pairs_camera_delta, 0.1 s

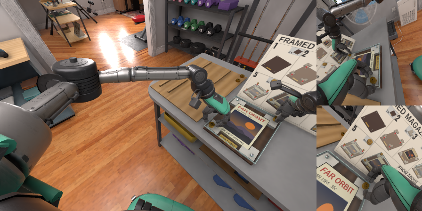R 490 44 520, 4 66 75, 70 -55 45, 29, tips 15 25 124, 24 69 125, 6 69 125, -10 39 64, -22 40 57. L 217 64 517, 3 66 75, -94 -22 24, 28, tips 14 -25 124, 24 -69 125, 6 -68 125, -10 -40 64, -22 -39 58. Base. Head 19 42. Camera 1297, -4 -66 -75

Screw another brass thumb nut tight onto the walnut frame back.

R: position x=+1 y=+0 z=+0 rotation rx=-0.4 ry=-14.6 rz=-16.1 grip=-1 thumb thumb_x=+0 thumb_y=+0 thumb_z=+0 index index_x=+0 index_y=+0 index_z=+0 middle middle_x=+0 middle_y=+0 middle_z=+0 ring ring_x=+0 ring_y=+1 ring_z=+1 little little_x=+1 little_y=+0 little_z=+1 | L: position x=+0 y=+1 z=-1 rotation rx=-0.8 ry=-13.8 rz=-15.9 grip=+1 thumb thumb_x=+0 thumb_y=+0 thumb_z=+0 middle middle_x=+0 middle_y=+1 middle_z=+0 ring ring_x=+0 ring_y=+0 ring_z=+2 little little_x=+0 little_y=+0 little_z=+1 | base forward=+0 left=+0 turn_left=+0.0 | head pan=+0.0 tilt=-0.1
